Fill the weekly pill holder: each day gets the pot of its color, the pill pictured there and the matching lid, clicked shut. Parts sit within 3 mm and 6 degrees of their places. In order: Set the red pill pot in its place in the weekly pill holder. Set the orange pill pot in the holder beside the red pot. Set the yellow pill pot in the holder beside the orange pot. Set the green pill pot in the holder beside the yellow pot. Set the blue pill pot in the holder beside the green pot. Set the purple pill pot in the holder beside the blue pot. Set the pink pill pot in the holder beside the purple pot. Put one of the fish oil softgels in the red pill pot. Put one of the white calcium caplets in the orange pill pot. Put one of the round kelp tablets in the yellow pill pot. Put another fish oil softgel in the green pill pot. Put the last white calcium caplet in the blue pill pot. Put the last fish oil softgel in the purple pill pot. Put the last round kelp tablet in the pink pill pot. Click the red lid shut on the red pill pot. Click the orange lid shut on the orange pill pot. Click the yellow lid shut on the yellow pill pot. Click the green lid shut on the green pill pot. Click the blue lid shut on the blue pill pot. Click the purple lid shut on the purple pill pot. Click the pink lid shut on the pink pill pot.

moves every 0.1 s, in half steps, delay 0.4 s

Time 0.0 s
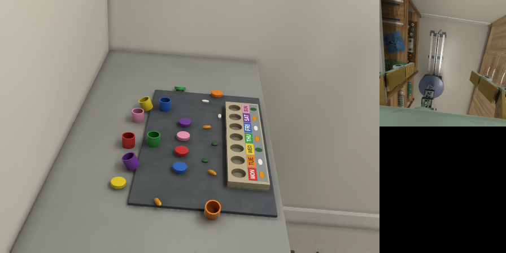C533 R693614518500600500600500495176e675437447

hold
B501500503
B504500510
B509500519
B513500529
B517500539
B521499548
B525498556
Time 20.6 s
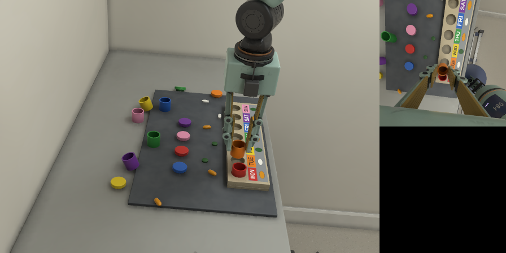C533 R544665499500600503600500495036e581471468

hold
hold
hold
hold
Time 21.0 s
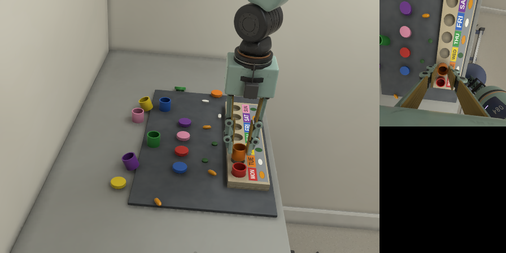C533 R544670502500600500600500495036e579475475

R500504500
R501508502
R499510503
R500508500
R500508500
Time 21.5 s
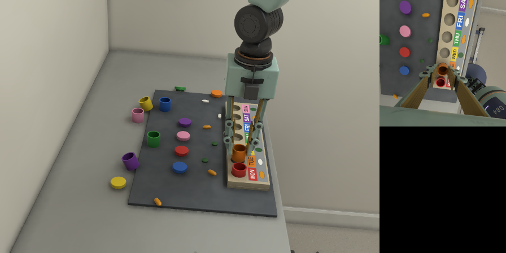C533 R545670501500600500600500495036e578475475

R500510500
R500512500
R500510500
R500508500
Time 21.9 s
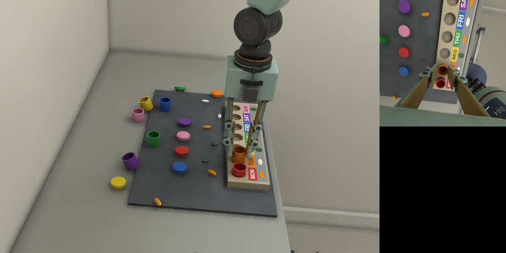C533 R544672502500600500600500495036e577477477

R500506500
hold
hold
hold
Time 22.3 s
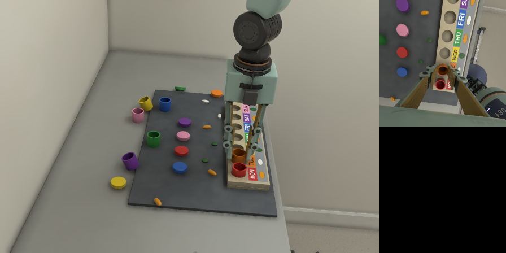C533 R545674502500600500600500495036e575478478

hold
R500500500500500500514
hold
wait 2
R500494500
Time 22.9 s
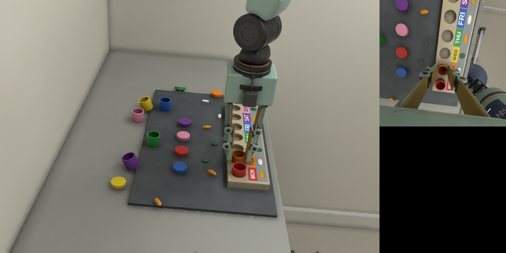C533 R545675501500600500600500495036e575479478

R500478500
R492462507500504500500
R477456523502516499500
R460464542502526499500
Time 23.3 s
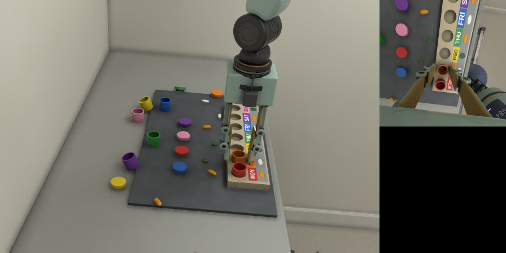C533 R545675501500600500600500495050e575479478

R448476555504532499500
R441486562506536498500
R439492562506536498500
R441494562506536500500
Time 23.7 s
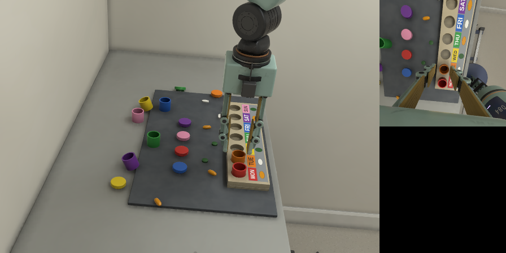C533 R542668504500600501599500490050e579475475

R441496562508538499500
R439496562508538499500
R439498562508536499500
R439500562508536499500
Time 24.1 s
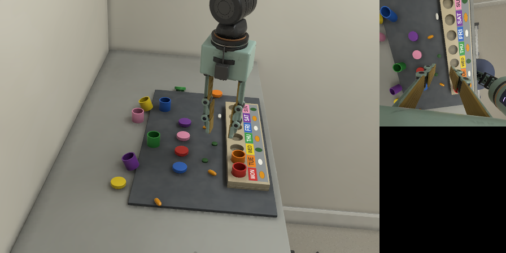C533 R531664516503600503594499465050e576478478

R441500560508536497500
R441500562508536497500
R441502562508536497500
R441504562506536498500
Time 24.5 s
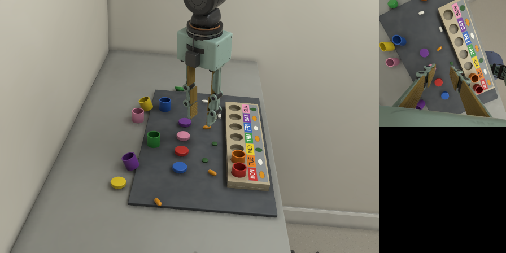C533 R518663530506600506580499440050e569484483

R439504562506536498500
R439504562506536498500
R441506562506536498500
R443508561505534496500
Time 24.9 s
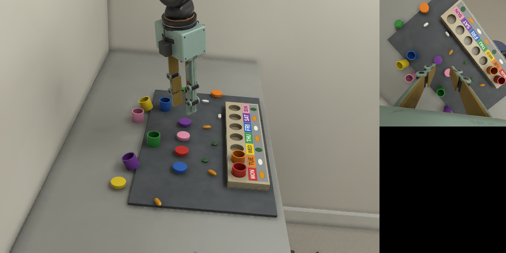C533 R505663543511599506560498420050e560493489

R441510562505534496500
R441514562505536496500
R443518561505536496500
R451524552504532499500
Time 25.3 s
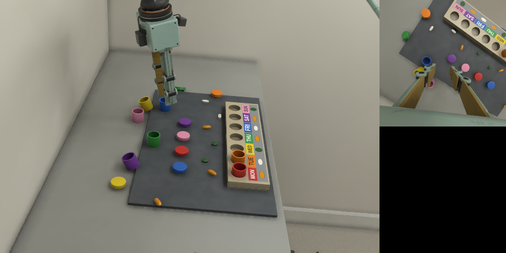C533 R492663556516599504536498407050e551505497

R468524530504524499500
R488522513504514501500
R497516503503506501500
R500508500
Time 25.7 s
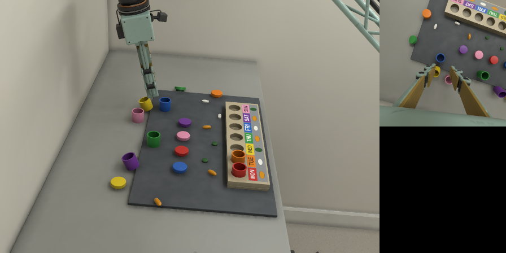C533 R480665569522598501509499400050e542523506

R500504500
hold
hold
hold
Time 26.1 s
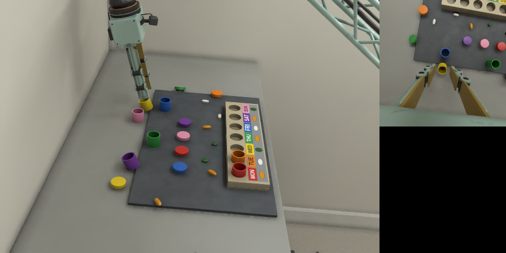C533 R475670573523597499497499400050e538532510

R500512500
R500524500
R500530500
R500526500
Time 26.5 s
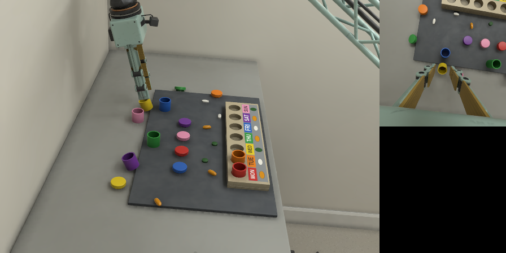C533 R476670573523597499496500400050e538531510

R500522500
R500516500
R500508500
hold
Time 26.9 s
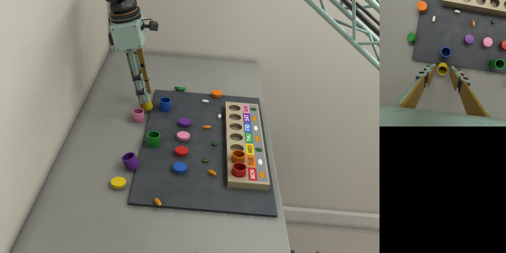C533 R475674573523597499497500400050e537533511

hold
R500498500500500500480
hold
hold
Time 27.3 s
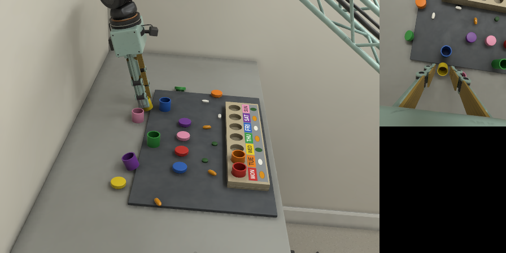C533 R476678573523597499497500400050e536535511

hold
hold
hold
R500498500500500500492
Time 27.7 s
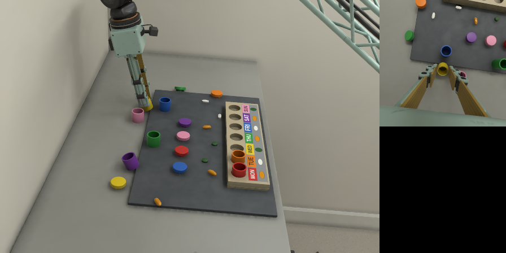C533 R475678573523597499497500400036e536535511

R500484500
R501464497500498500500
R510448492501488504500
R522444484500478506500
R540456469498470507500
R552472456496466508500
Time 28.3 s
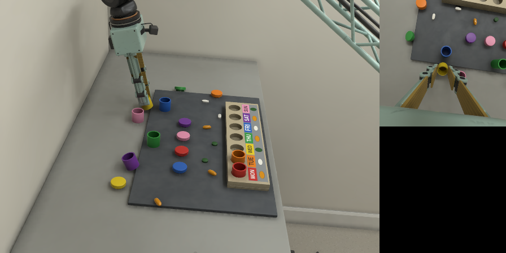C533 R476676573523597499497500400036e536535511

R561484450496464508500
R563486450496464508500
R561492450494464506500
R563494450493464505500
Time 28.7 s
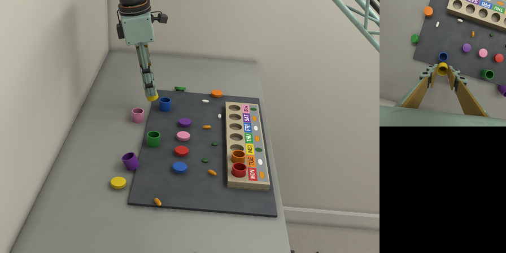C533 R480666570518598503512501401035e543520506

R561494450493464505500
R561494450491464505500
R561496452491464505500
R563498452491464505500
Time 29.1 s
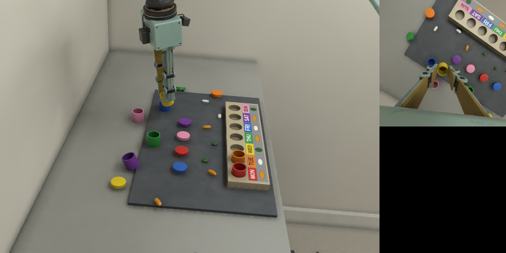C533 R493664559510599506539502408035e555503498

R563500450491464503500
R563500450491464503500
R561502450491464503500
R563502450488464502500
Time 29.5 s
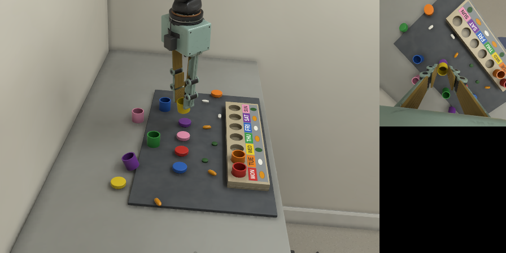C533 R508663547503600504565502424035e565491493

R563502450488464502500
R561504450488464502500
R561506450489464500500
R561508450489464500500
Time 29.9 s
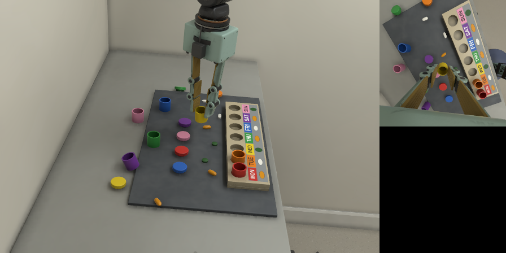C533 R522663536498600500583502445035e574484489

R561514450489464500500
R557518456489464500500
R538520469491472499500
R518520485492482496500
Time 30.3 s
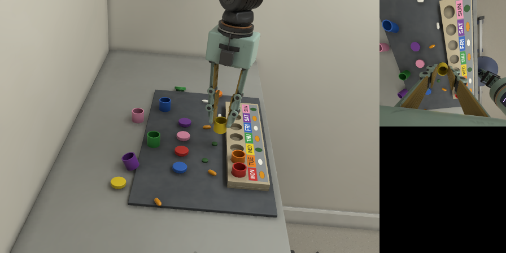C533 R533664526496600493594501466035e582479488

R505516496495490498500
R500512500
hold
hold
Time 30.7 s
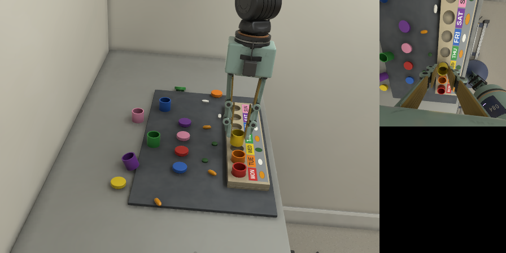C533 R545668516498599486600501492035e585478489

hold
hold
R500504500
R501508502
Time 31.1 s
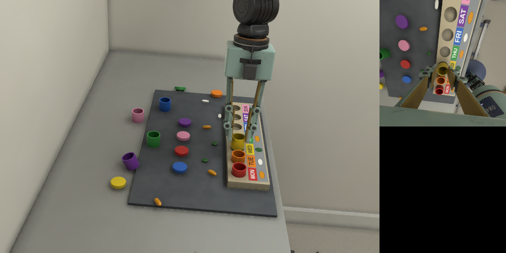C533 R545670516499599484600500495035e583480491

R499510503
R498508501
R500508500
R500510500
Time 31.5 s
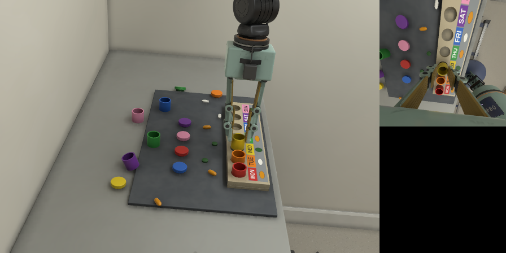C533 R545670516499599485600500495035e583480491

R500510500
R500510500
R502508499
R500508500
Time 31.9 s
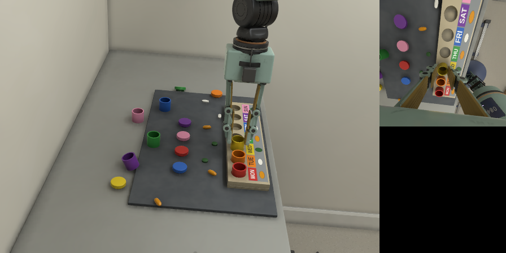C533 R545672516499599485600500495035e581482493

hold
R500502500
hold
R500500500
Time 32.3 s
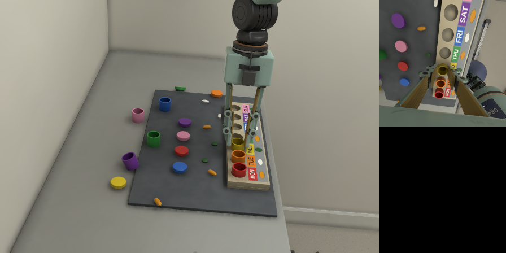C533 R545674516499599485600500495035e580483494

hold
hold
hold
hold
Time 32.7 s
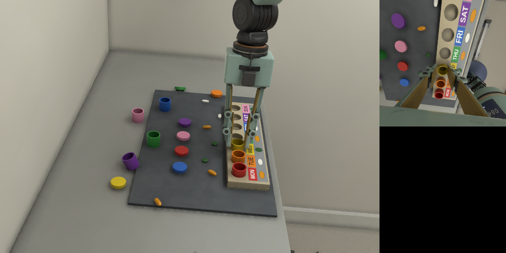C533 R545674516499599485600500495035e580483494

R500500500500500500514
hold
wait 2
R500494500
R500480500
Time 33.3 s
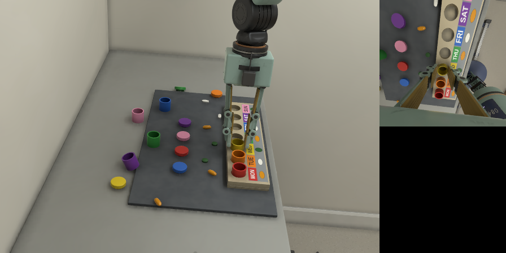C533 R545674516499599485600500495035e580483494

R492464501
R465456502502500499500
R436458506504500499500
R415472507506500498500
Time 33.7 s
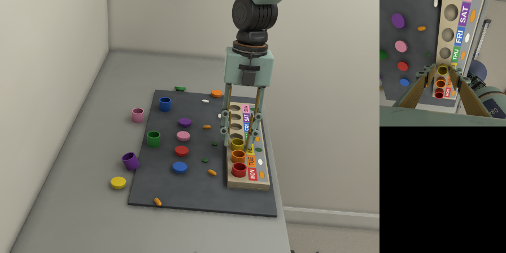C533 R545674516499599485600500495050e580483494

R407486508506500500500
R403494507506500500500
R405498507507500502500
R403502509508500504500
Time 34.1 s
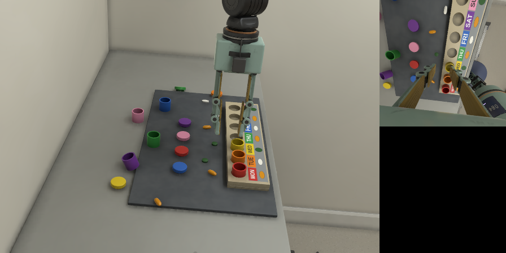C533 R536665517499599487600500495050e581479488

R405504509508500504500
R403508509507500502500
R405512507507500502500
R409522507508500504500
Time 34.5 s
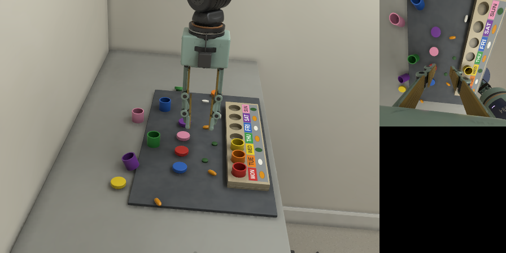C533 R515663519501600492600499495050e571483484

R426526507508500504500
R455526504506500504500
R482524502504500505500
R498516501
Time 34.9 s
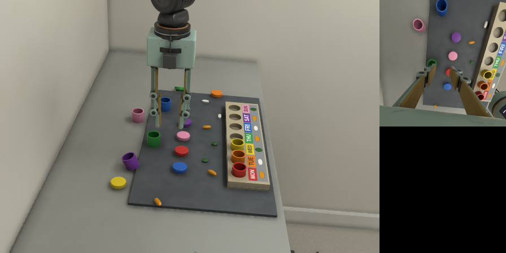C533 R495665521502600496600498495050e559490482

R500510500
R502504499
hold
hold
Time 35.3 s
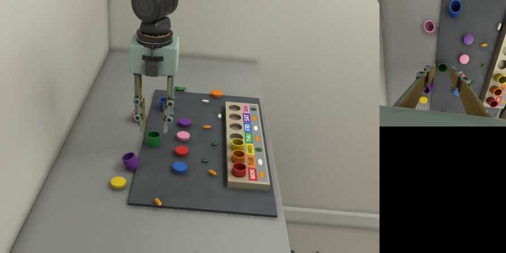C533 R487670522501600500600499495050e551496482

R500510500
R500518500
R500522500
R502520499
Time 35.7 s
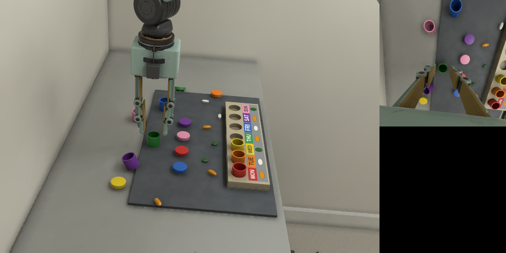C533 R487671522500600500600500495050e551496482

R500516500
R500514500
R500508500
hold
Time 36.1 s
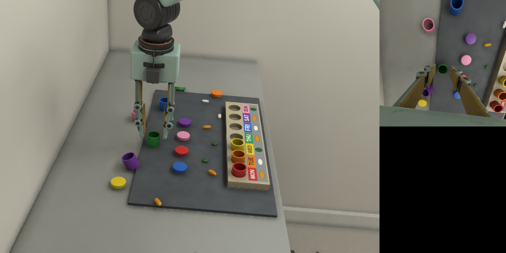C533 R487675522500600500600500495050e550498483

hold
R500500500500500500480
hold
hold
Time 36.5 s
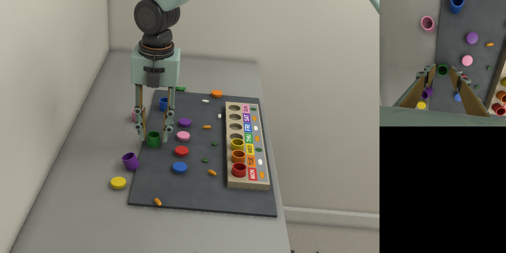C533 R487677522500600500600500495050e549500484

hold
R500496500
R500482500
R509466501500500500492
R536458504
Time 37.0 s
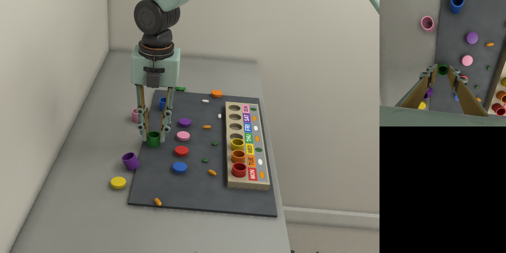C533 R487677522500600500600500495036e549500484

R567458508
R585466512
R589476512
R593486511
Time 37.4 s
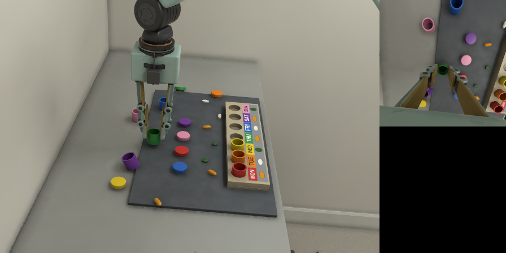C533 R487674522500600500600500495035e551497483

R593488511
R594492513
R594496513
R593502511
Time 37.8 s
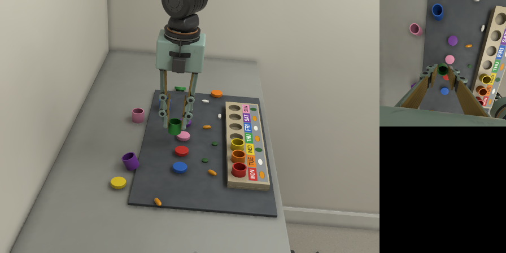C533 R504666524498600500600502495035e563488483

R591504512
R589510512
R582518511
R553524506
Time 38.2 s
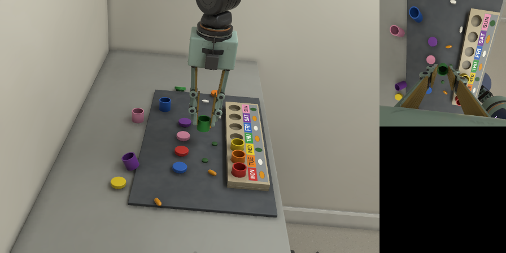C533 R524665527498600500600502495035e575481485

R524522502
R506518500
R501512502
hold
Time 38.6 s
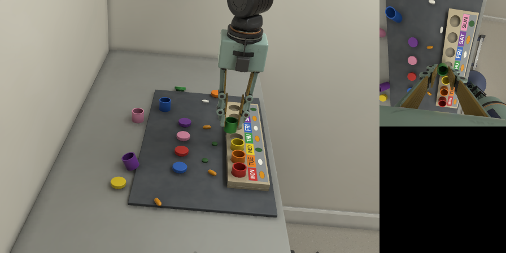C533 R543667529499600500600501495035e584479489

hold
hold
hold
hold
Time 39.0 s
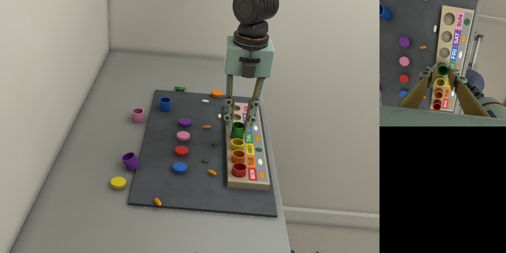C533 R546670529500600500600500495035e583480491

R499502498
R499506498
R500508500
R500508500
R500508500
R500508500
